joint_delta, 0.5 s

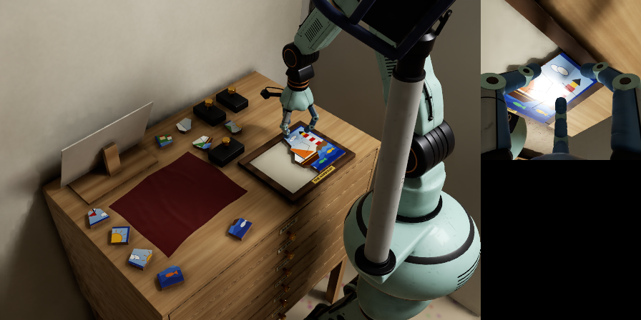R joints 6 18 126 1 32 73, 377 -38 65, -1 0 -100, 17 -99 -1, 59, tips 0 -37 147, 32 19 147, -33 19 147. Torso joints 314. Base. Camera -338 895 1027, 52 -51 -69, -70 -71 0

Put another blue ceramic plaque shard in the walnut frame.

R500501499500500501499t500500500i500500500m500500500 B497527500
